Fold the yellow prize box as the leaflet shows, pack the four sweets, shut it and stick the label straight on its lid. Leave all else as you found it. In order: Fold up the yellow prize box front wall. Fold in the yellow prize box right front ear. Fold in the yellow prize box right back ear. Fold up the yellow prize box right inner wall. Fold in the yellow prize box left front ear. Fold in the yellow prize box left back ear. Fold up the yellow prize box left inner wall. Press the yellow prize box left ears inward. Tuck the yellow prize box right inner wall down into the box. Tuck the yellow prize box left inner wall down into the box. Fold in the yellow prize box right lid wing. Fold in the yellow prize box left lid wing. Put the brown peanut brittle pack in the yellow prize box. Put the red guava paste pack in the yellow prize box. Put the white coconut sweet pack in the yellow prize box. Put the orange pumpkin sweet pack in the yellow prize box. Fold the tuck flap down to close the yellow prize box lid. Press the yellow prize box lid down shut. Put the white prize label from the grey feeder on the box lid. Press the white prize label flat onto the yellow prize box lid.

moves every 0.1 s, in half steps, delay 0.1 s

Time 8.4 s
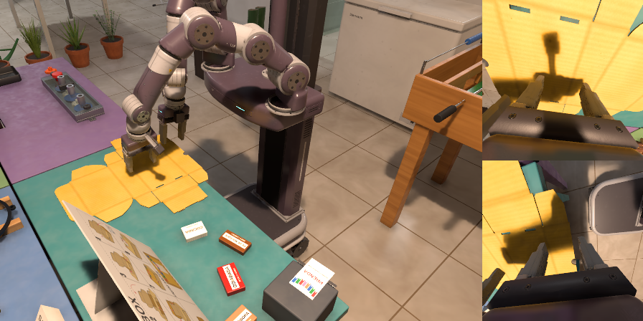C537 R441684517487599489577517561060e460564545 L422685482486597518422501437070e473578488

R494526500 L501522502
R498522501 L503516501
R501518502 L503514501
R500512500 L503516501
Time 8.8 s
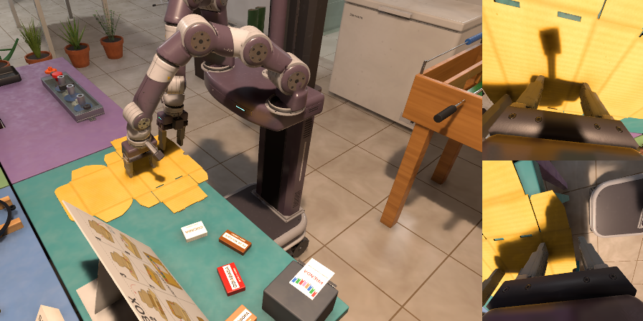C537 R440690517487598489577517561060e459569545 L421689482485597518422500437070e472580488

hold
R498506501502500499500
hold
hold
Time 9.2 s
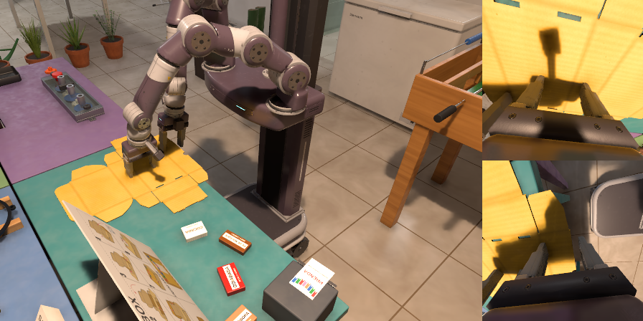C537 R440690517486598489577518561060e459569545 L421689482486597517422500437070e472580488

R494500496 L503520503
R488496492 L503524503
R484496487
R484498487
R487496490
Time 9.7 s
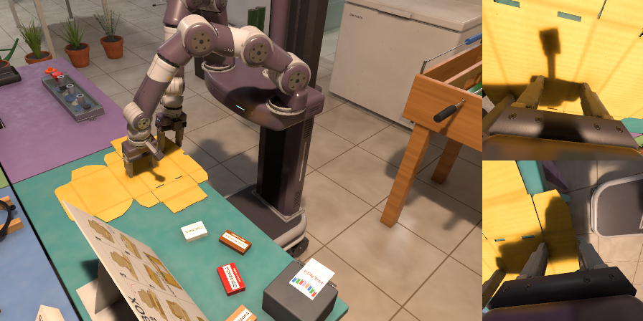C537 R438690515486598489577517561060e456568542 L421689482486597517422500437070e472580488

R490490491
R492484490
R492480490 L503524503
R489478489
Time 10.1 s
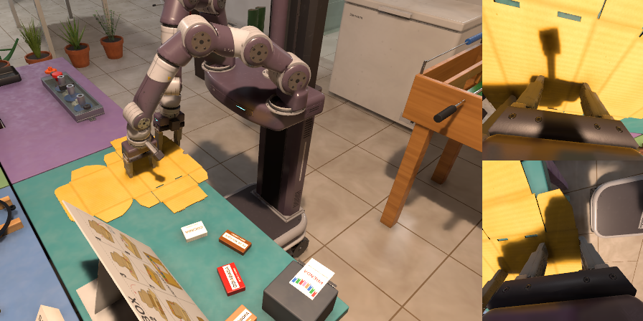C537 R438688515487599490577516562061e456566541 L421689482486597517422500437070e472581488

R488476487
R485472484
R484468481
R478464478
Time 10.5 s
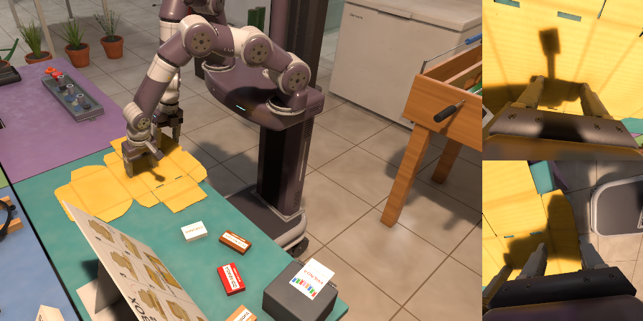C537 R436683514487599491577516562061e455562541 L421689482485597517422499437070e472581488

R478466477
R482478481
hold
hold
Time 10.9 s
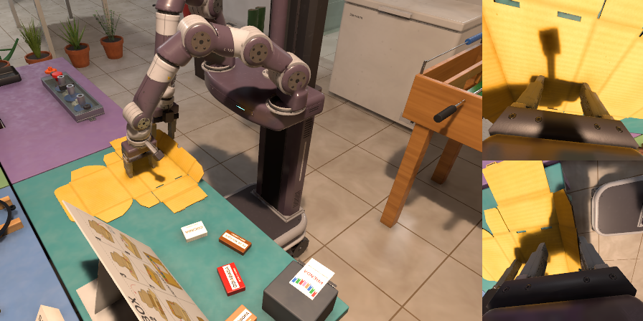C537 R434679512487599490577516562061e454559541 L421689482486597517422500437070e472581488

hold
R477488479
R461478468500500500500
R455482462498498501500
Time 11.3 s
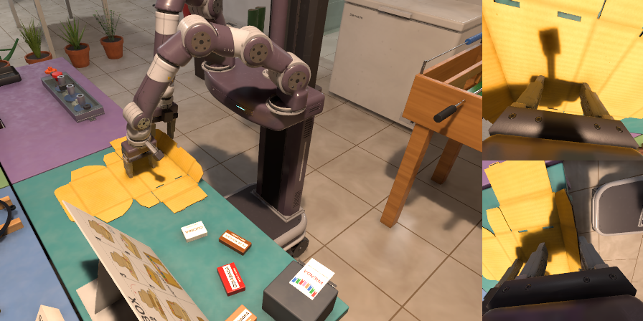C537 R431677509488599491577516562060e453558541 L421689482485597517422500437070e472581488

R458492465497500503500
R459502469496500506500
R461510468496500506500
R465520471495500504500
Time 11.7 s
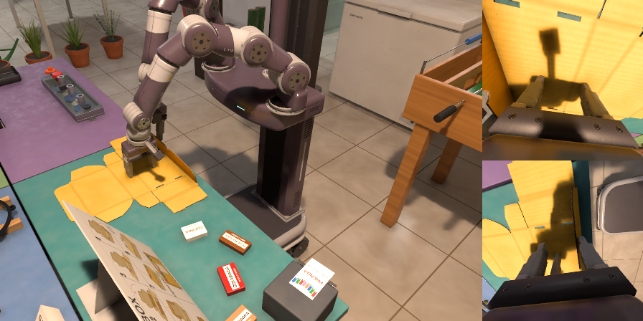C537 R424676504486598489576517562060e450561539 L421689482485597517422500437070e472581488

R468528474495500504500
R477532479
R481534484
R484532487
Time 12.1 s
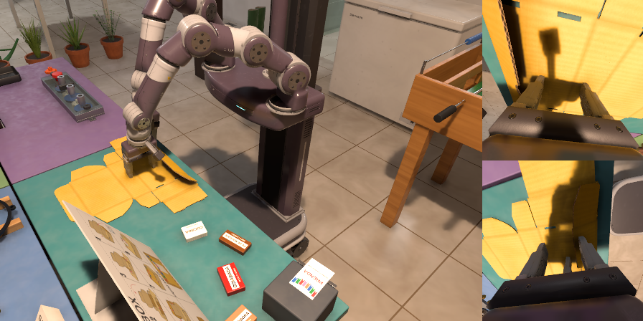C537 R419680500485598488576519562061e446566536 L421689482485597517422499437070e472581488

R487524490
R497504497499502503500
R507484506502502499500
R520474518503500497500
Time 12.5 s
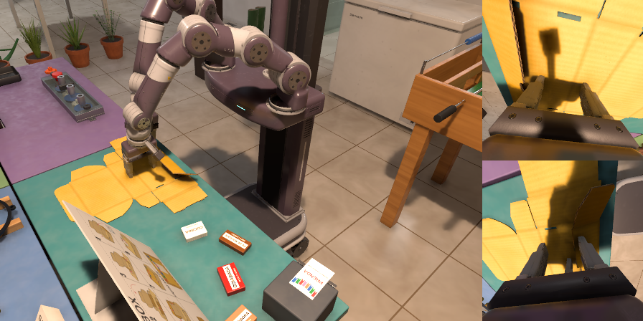C537 R420680500487599490577516562060e447565537 L421689482486597517422500437070e472581488

R533468528506500493500
R545468536509500490500
R544468540512502487500
R528476553510512487500
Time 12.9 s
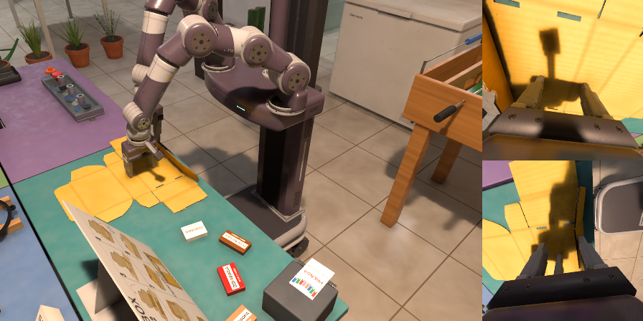C537 R428673507494600496577508563060e451558541 L421689482486597517422500437070e472581488

R510484563506524489460
R502492559503534492460
R504498552503538497460
R506504547502540499476
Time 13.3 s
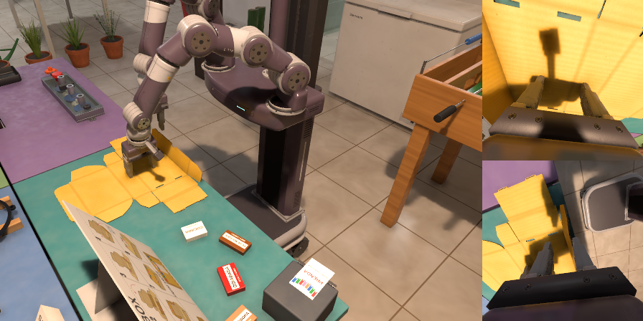C537 R429671518498600499588502548014e450554548 L421689482486597517422500437070e472580488

R505508545502540499500
R505514543501540497500
R503520540501540497500
R497530531502540499500
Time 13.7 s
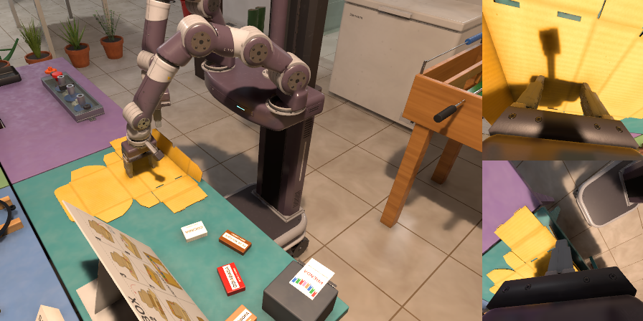C537 R430674527499600499598501520000e449554551 L421689482486597517422500437070e472581488

R496538521502538499500
R493540503500538500500
R488536487500540500500
R473520481500540500500
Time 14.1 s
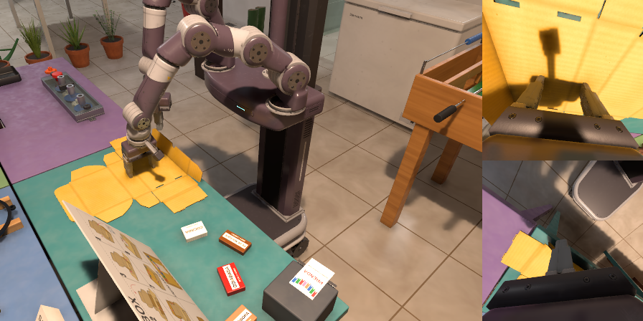C537 R428682530500600500599500487000e444560547 L421689482486597517422500437070e472580488

R458500480500540500500
R449492469500540500500
R449494454501540502500
R465494439501540502500
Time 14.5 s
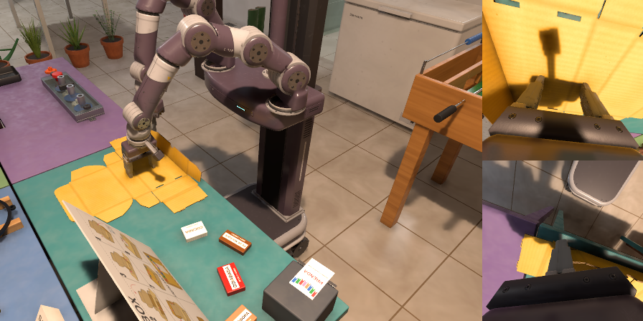C537 R419682524500600500591500459000e440563546 L421689482486597517422500437070e472580488

R487492434501540502500
R510490438498540501500
R530490447498540501500
R543494461500540500500
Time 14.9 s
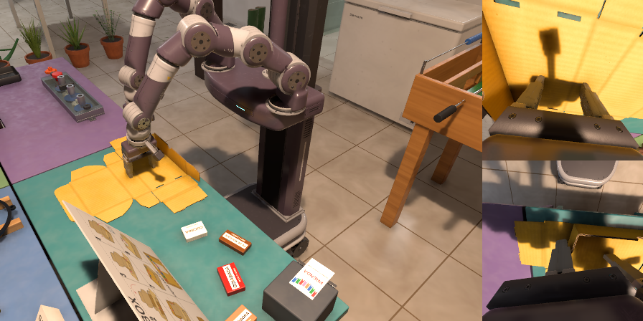C537 R419680512500600500578500437000e443565540 L421689482486597517422500437070e472580488

R545498473500536500500
R546502486498522501500
R538506493497508499500
R499506492
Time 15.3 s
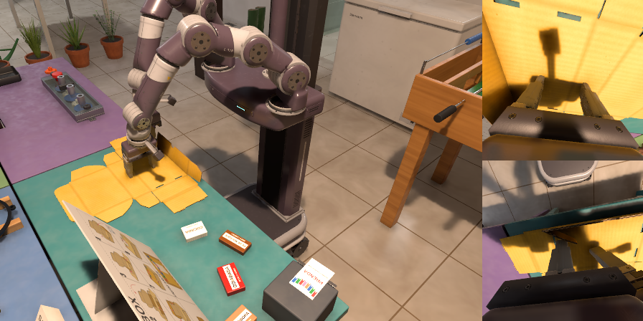C537 R429680508499600500563501422000e448564537 L421689482486597517422500437070e472581488

R455506484497500497500
R427506484496500495500
R416506489496500495540
R411504493494500496540
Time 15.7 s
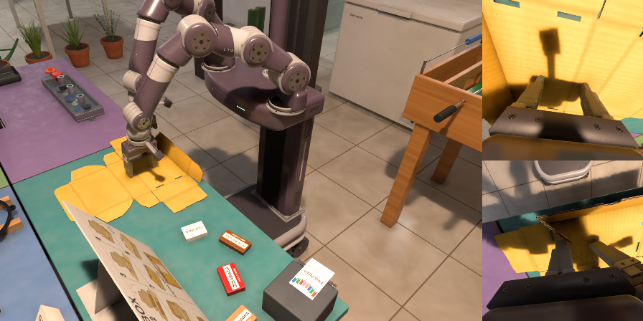C537 R419681505502600498563497422000e441568538 L421689482486597517422500437070e472580488

R410504495495500498540
R409508498495500498519
R413512498497500497500
R426520493497500497500
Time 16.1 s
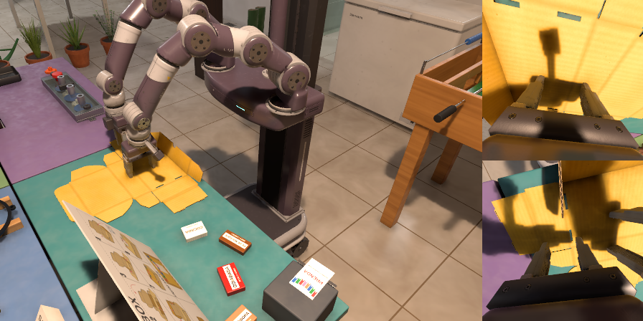C537 R400682504505600494563492423050e430576540 L421689482486597517422500437070e472580488

R445528487495500498500
R473530487
R498526486
R513516484
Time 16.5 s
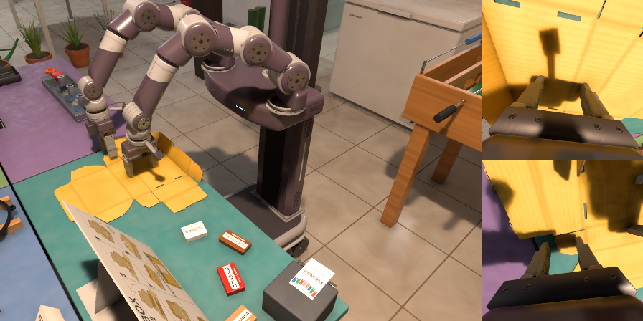C537 R391688502507599492563489423050e425584539 L421689482486597517422500437070e472580488

R514508481
R511504485
R507502491
hold
